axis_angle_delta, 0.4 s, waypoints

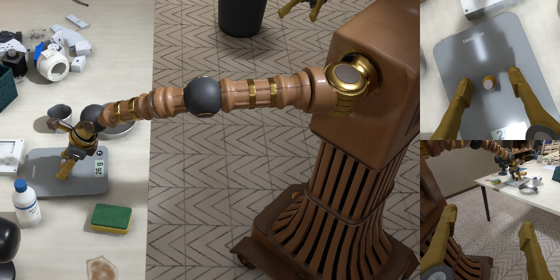R 379 -83 235, -12 97 -21, 93 4 -36, 100. L 541 695 41, 35 30 -89, 66 -75 1, 59. Camera -386 1235 1289, 42 -52 -74, -73 -68 6

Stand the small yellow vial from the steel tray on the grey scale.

right position: 0.1 -0.1 0.0; rotation: -0.20 -0.79 -0.58 0.1
left position: 0.0 0.0 1.0; rotation: 0.41 0.32 -0.86 0.5; gripper: 6.0
